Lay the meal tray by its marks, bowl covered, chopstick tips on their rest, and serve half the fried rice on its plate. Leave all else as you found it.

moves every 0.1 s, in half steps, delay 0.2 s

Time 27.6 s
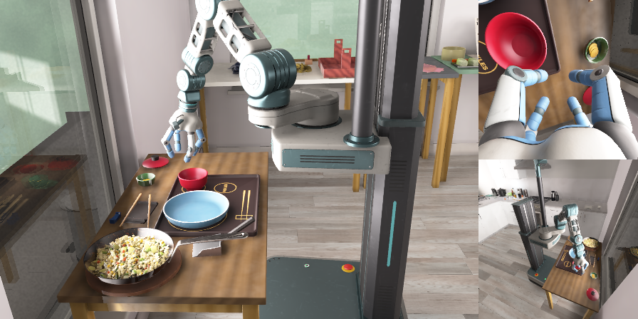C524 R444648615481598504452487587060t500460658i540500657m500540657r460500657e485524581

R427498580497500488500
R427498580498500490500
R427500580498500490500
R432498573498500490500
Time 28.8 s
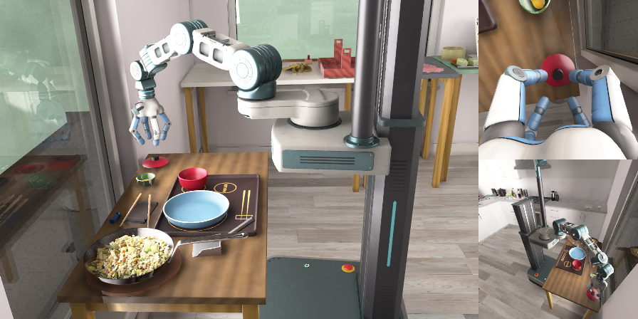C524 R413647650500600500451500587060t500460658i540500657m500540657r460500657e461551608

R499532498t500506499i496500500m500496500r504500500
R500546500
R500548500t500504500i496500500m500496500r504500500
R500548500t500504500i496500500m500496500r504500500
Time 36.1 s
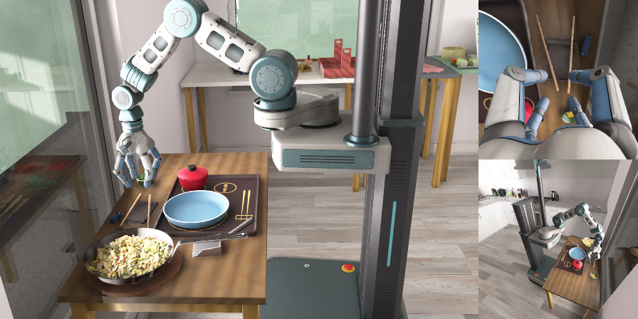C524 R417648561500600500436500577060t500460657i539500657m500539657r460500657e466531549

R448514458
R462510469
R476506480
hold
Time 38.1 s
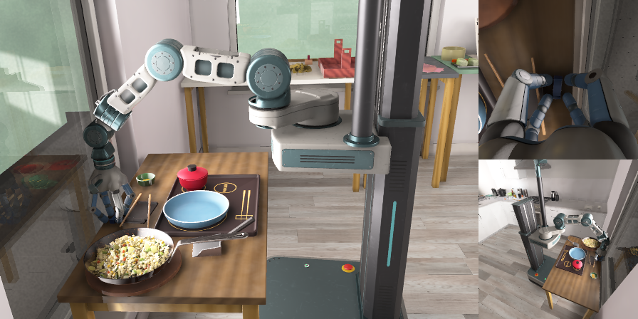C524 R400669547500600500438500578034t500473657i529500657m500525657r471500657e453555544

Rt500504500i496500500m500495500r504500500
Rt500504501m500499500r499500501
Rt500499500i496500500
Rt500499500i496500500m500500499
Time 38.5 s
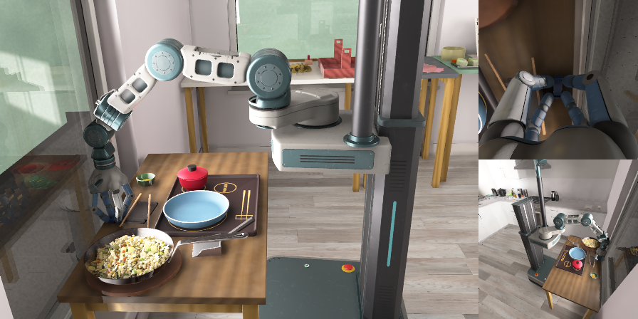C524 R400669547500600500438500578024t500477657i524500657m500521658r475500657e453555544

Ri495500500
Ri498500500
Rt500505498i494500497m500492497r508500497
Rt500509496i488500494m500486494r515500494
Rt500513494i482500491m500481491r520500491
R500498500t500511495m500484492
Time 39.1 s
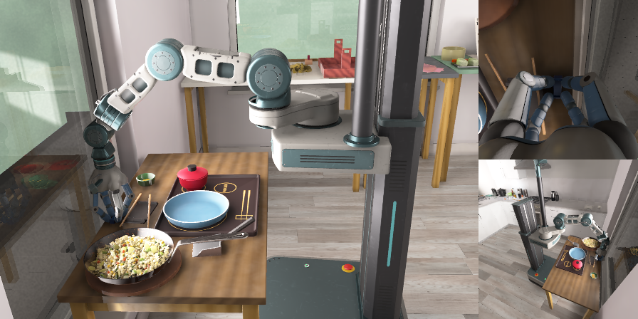C524 R400669547500600500438500578022t500478657i521500657m500519657r474500657e453555544

R503484501i486500493
R506470499500502500500i488500493m500487493
R517448499500508500500
R536438497500516500500
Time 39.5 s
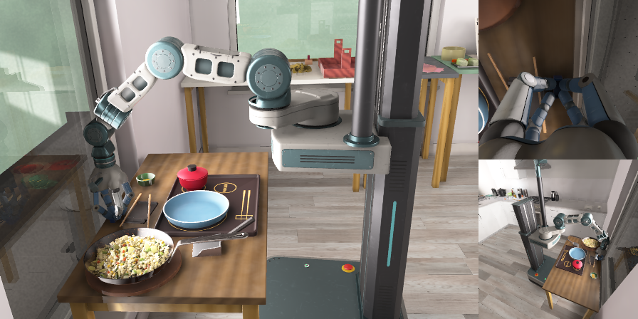C524 R400667547500600500438500579014t500482655i516500655m500514655r478500656e453554544

R558436498500524500500e551426486
R577438495500532500500e562426482
R588450495499536498500
R588464495501538497500
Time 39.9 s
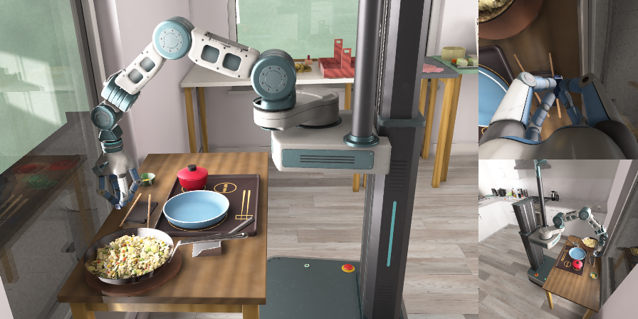C524 R409655547499600500449500586014t500482655i516500655m500514655r478500656e460541542

R588480495501538497500
R590490494499538498500
R588496495500538500500
R588500495502536499500
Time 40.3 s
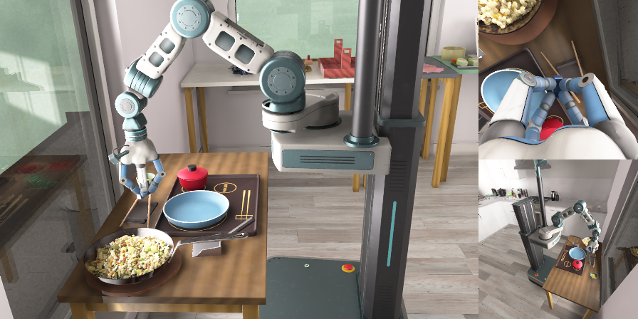C524 R428648545500600500474500597014t500482655i516500655m500514655r478500656e472529539

R588500495501536497500
R588500495499538498500
R588500495500538500500
R590500494500536500500e548482494
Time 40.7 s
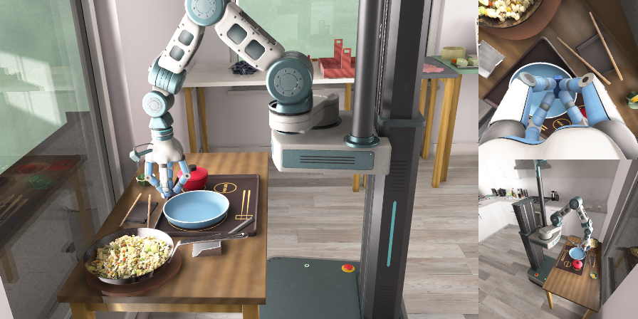C524 R446648544499600500501500600014t500482655i516500655m500514655r478500656e482522538

R588500495499536498500e548482495
R588500495499536498500
R588504495501536497500
R588512495501536497500e536492497
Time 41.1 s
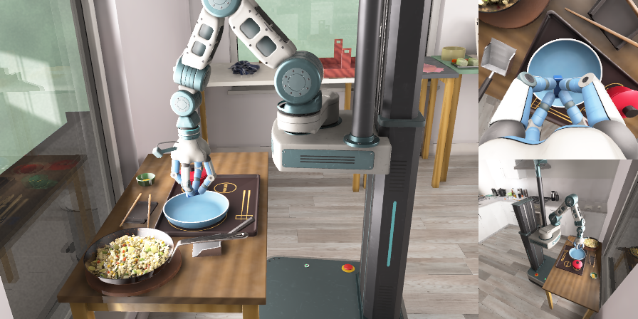C524 R465648543499600499528501596014t500482655i516500655m500514655r478500656e492517537

R588526495502538499500e538510502
R586538496500536500500e536524506
R579546495500532500500e526534508
R568550495499528498500e514538511
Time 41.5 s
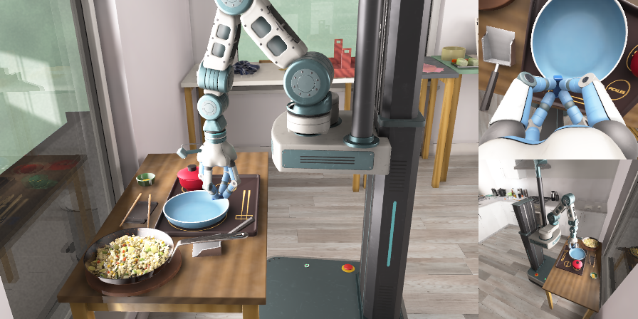C524 R483652542500600500553500585014t500482655i516500655m500514655r478500656e500516537

R547548498502520499500e499540512
R529542500502512499500e488536508
R513536500500506500500e482534508
R504532498e484530507
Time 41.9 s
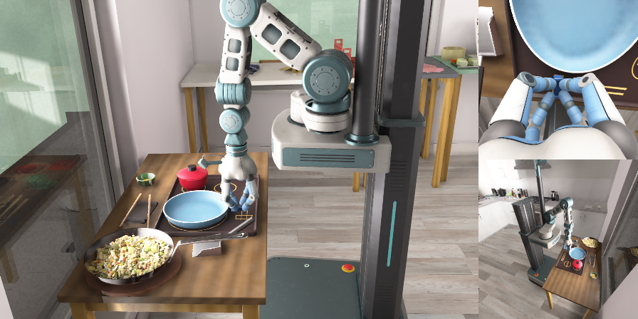C524 R495662541500600500567500574014t500482655i516500655m500514655r478500656e503524539

R499516498e486516502
R502504499e492504502
hold
hold
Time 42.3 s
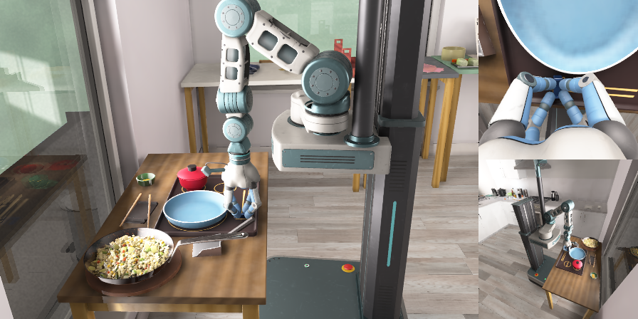C524 R496667541500600500568500573014t500482655i516500655m500514655r478500656e500529540

hold
Rt500505498i491500495m500491495r513500494
Rt500495500i504500499m500504499r501500498
Rt500483502i518500502m500520502r488500501
Rt500479502i524500502m500525502r483500501
Rt500480502i527500504m500528504r483500501
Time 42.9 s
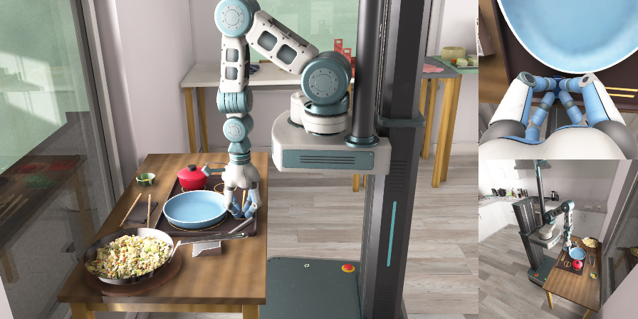C524 R497667541500600500568500573014t500481655i516500655m500514655r477500656e500529540

Rt500491500i514500501m500515501r490500500
Rt500498500i508500501m500505500r497500500
Rr498500500
R500490500m500498500
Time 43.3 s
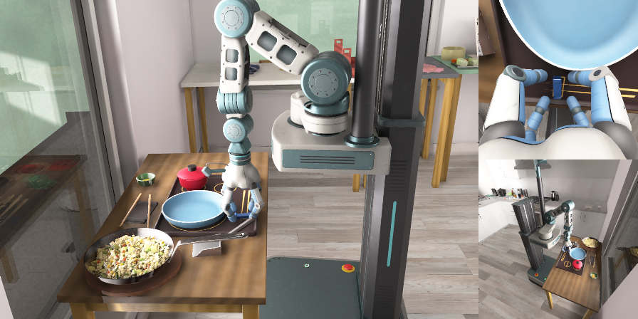C524 R497667541500600500568500573062t500459657i539500657m500540657r462500657e499530540

R498474501t500501500r498500501
R494454505i499500500r499500500
R486438513501500502500i498500500e550448490
R471428524r501500500e564446491
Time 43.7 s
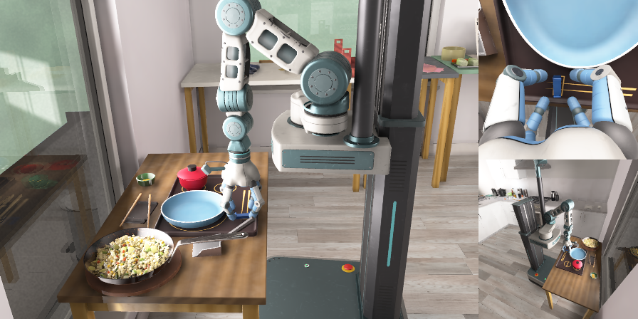C524 R496665541500600500568500573061t500460657i542500658m500540657r460500657e501527540

R458422537502500504500i498500500e559446495
R439426550502500504500e538458502
R429438557502500505500e512470508
R423454562501500506500e490486518
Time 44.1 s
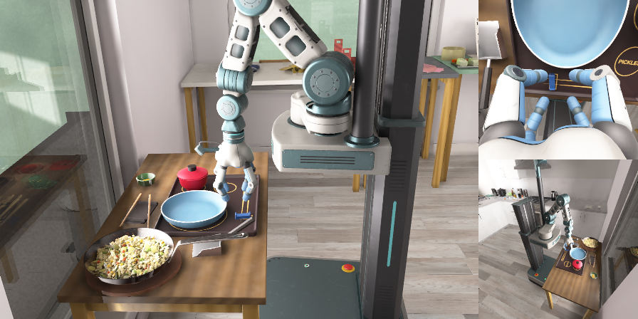C524 R491650546498600501568501573060t500460657i540500658m500539657r460500657e512516538

R416474567501500506500e474502525
R413488570503500507500
R413496570503500507500
R413500570502500508500
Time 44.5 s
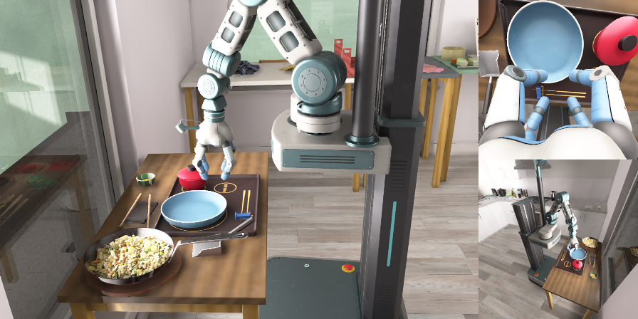C524 R475640559494600501568503573060t500460657i539500658m500539657r461500657e512513542

R412500571502500508500
R413500570504500509500
R413500570504500509500
R413502570502500508500e458534537
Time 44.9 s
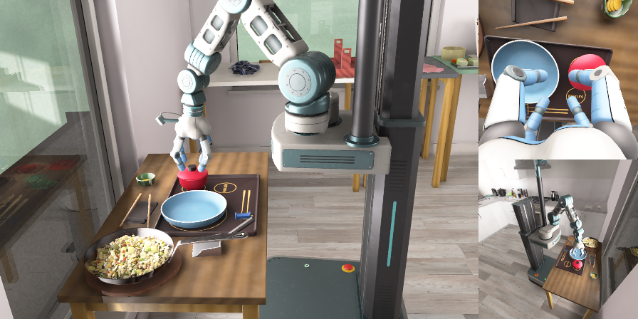C524 R457639573489599503568505573060t500460657i539500658m500539657r461500657e501517549

R413506570502500508500
R415516570502500510500
R417526569502502510500
R424534564503502507500
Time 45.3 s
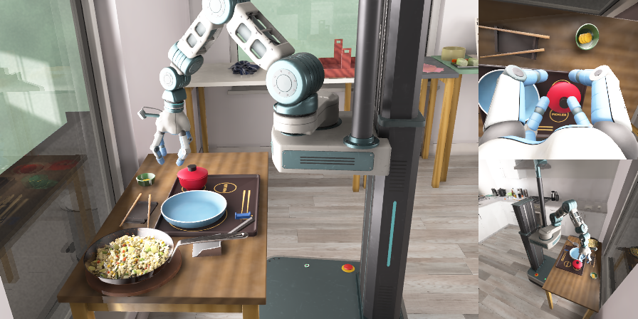C524 R438640588484599505567507574060t500460657i539500658m500539657r461500657e491524557

R432538553503500507500
R447536542
R463528530501500506500
R479518516
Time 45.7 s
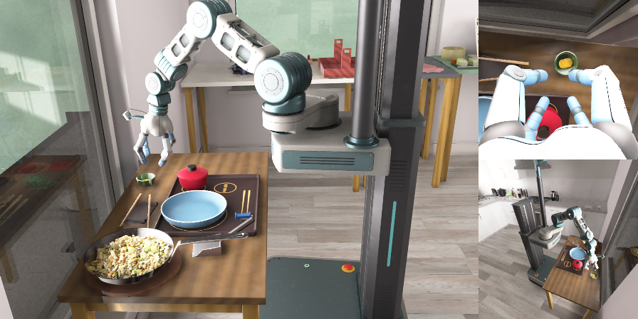C524 R422646601479598506567509573060t500460657i539500658m500539657r461500657e479534567

R492508506
hold
hold
hold
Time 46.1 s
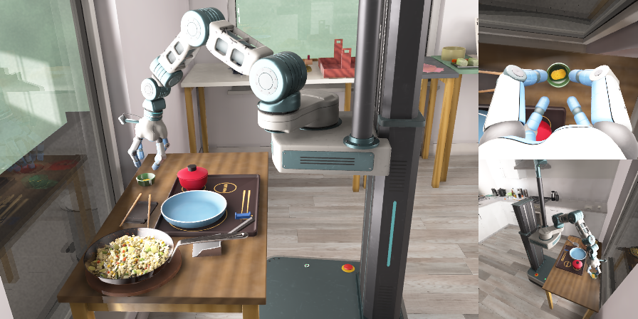C524 R417651606477597507567511573060t500460657i539500658m500539657r461500657e475539571

R496514502t500489500i511500500m500511500r489500500
R491530504
R489542505
R488546503
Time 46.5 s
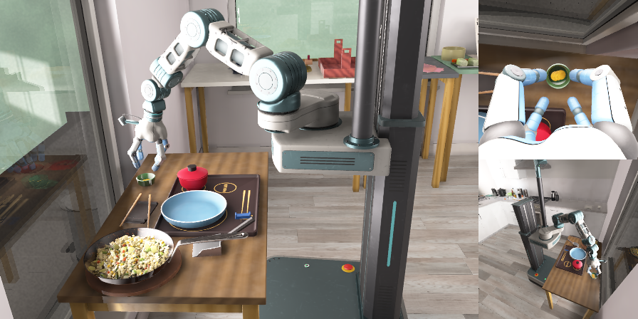C524 R416653606477597507567511573069t500455657i544500658m500543657r456500657e475540571

R488546503
R491544504502500499500
R490538502
R492530502
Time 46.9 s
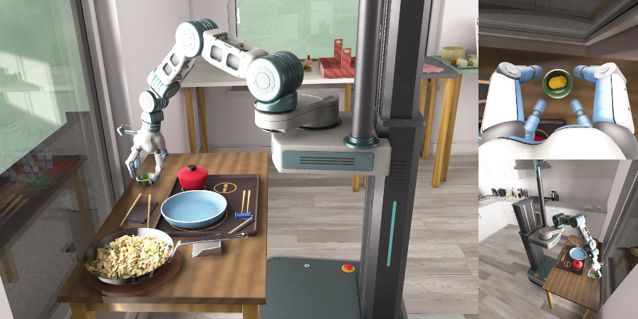C524 R414662607477597507567511573081t500450657i550500658m500550657r450500657e471546574

R496516502
R500506500
hold
hold
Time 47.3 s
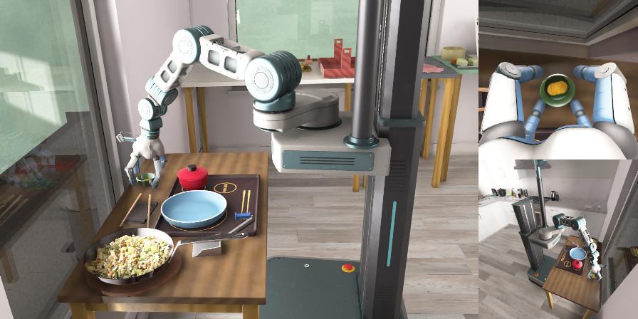C524 R412667607477597507567510573081t500450657i550500658m500550657r450500657e468551575

Rt500505500i495500500m500495500r504500500
hold
Ri495500500m500495500
Rt500505500i495500500m500495500r504500500
Ri495500500m500495500r504500500
Rt500504500i495500500m500495500r504500500
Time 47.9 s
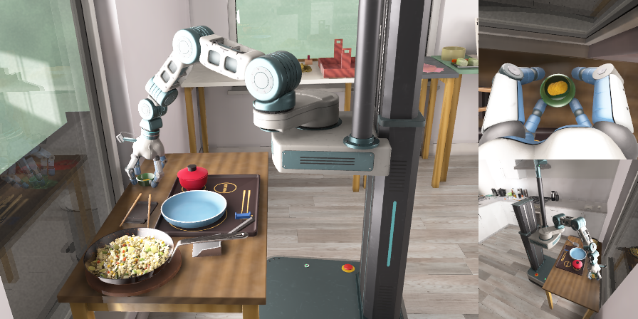C524 R412667607477597507567510573072t500454657i546500658m500546657r453500657e468551575

Rt500504500i495500500m500495500r504500500
Rt500504500i495500500m500495500r504500500
Rt500504500i495500500m500495500r504500500
Rt500499500i499500500m500501500r500500501
Rt500504499i493500498m500493498r506500499
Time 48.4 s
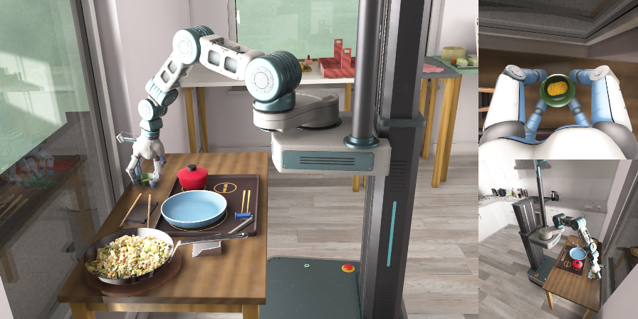C524 R412667607477597507567510573062t500459658i539500658m500540658r458500658e468551575

Rt500509497i485500495m500485495r513500496
Rt500513496i480500493m500479493r519500494
hold
Rm500481494
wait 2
R500482500
R502460499
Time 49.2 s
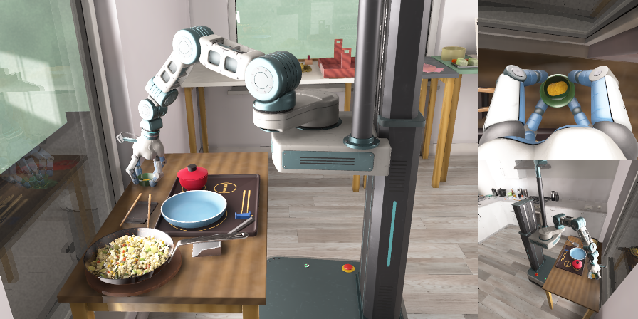C524 R412667607477597507567510573058t500461657i538500657m500539657r460500657e468551575

R508438498
R516422497e531446481
R526408495e545438473
R533398491
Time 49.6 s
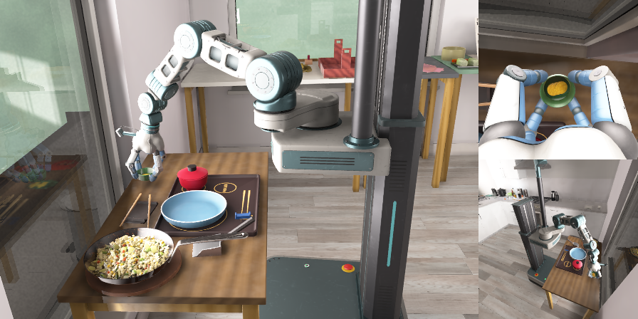C524 R413660607477597508567510573058t500461657i538500657m500539657r460500657e470546573

R537394490
R538394491
R538394491499502498500
R540394491
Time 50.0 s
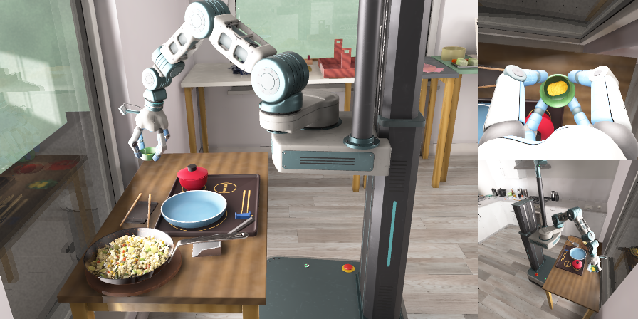C524 R419640605476597508567510573058t500461657i538500657m500539657r460500657e480532567

R550402488
R564416486
R584446481499502498500
R601474476
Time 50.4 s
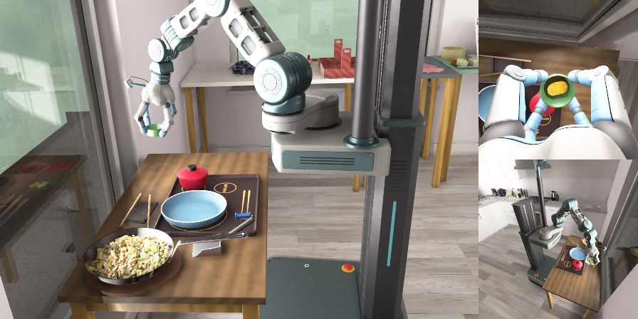C524 R428618603477597508568510573058t500461657i538500657m500539657r460500657e492518560

R609492474500504500500e579472462
R609502474e576478463
R607518475499502498500e563482473
R596538478499502498500e545488484
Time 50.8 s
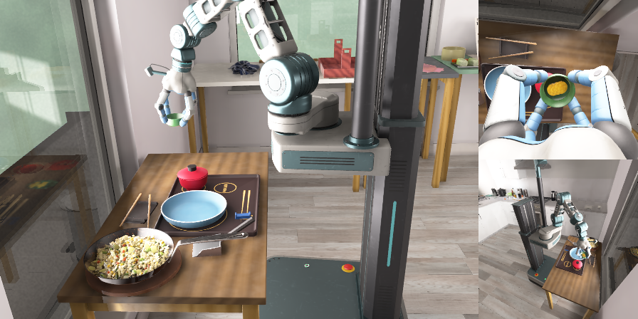C524 R447611599476597508569511572058t500461657i538500657m500539657r460500657e508509552

R576566483499502498500e519502507
R556590488499502498500e487514530
R542604490e469522547
R538606491e463528559
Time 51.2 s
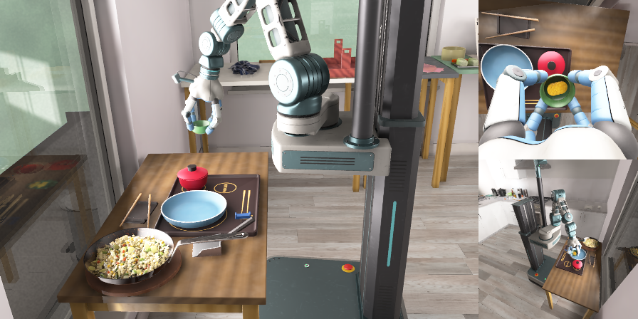C524 R467618594476597509570511571058t500461657i538500657m500539657r460500657e518507549

R539604489e463540568
R537602490500502500500e468550570
R533596491e478560563
R530584493e484560556
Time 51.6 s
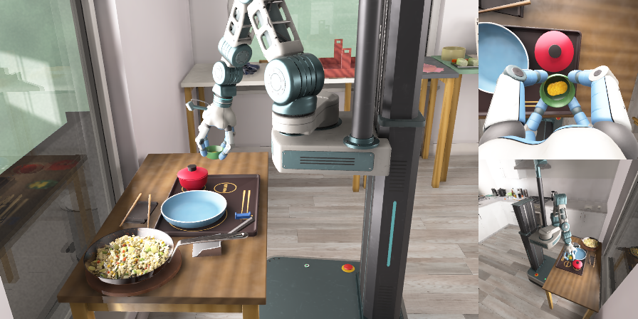C524 R476641592477597508570511570058t500461657i538500657m500539657r460500657e511513561

R520566495e478548554
R513550499e480538547
R504540500
R502532499
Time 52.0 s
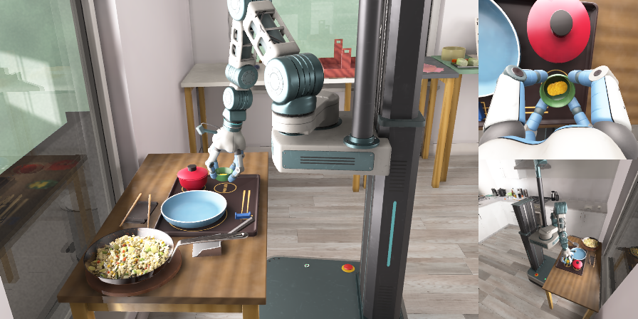C524 R482658590477597508571511570058t500461657i538500657m500539657r460500657e506525574

R502518499
R500506500
hold
hold
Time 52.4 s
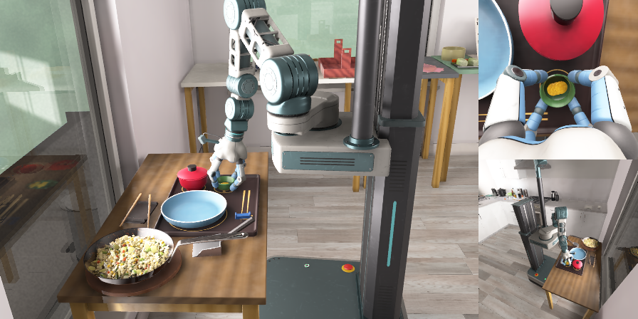C524 R482665590477597508571511570058t500461657i538500657m500539657r460500657e504531579

Rt500505498i491500497m500490497r509500497
Rt500501500i499500500m500501500r499500500
Rt500498500i502500500m500502500r498500500
Rt500496500i504500500m500504500r496500500
Rt500496500i504500500m500504500r496500500
Rt500497500m500503500
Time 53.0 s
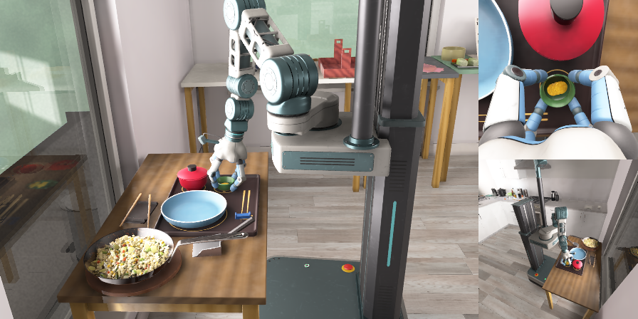C524 R482665590477597508571511570062t500460657i539500658m500540658r458500657e504531579

Ri504500500m500503500r499500500
Rt500499500
R502492499t500499500
R504474498t500499501
R498454496502496499500
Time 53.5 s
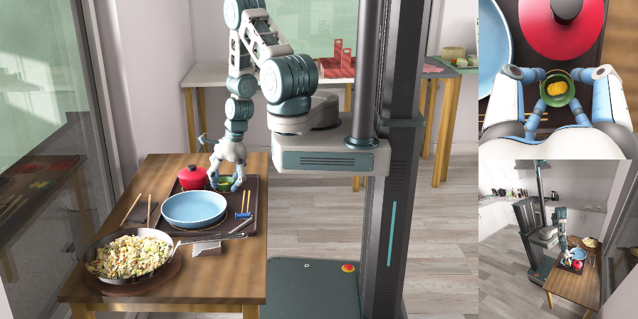C524 R482665590477597508571511570070t500456657i544500658m500545658r455500657e504531579

R485436491501490497500
R466426483502482495500
R446422474503472492500
R435428468505464491500
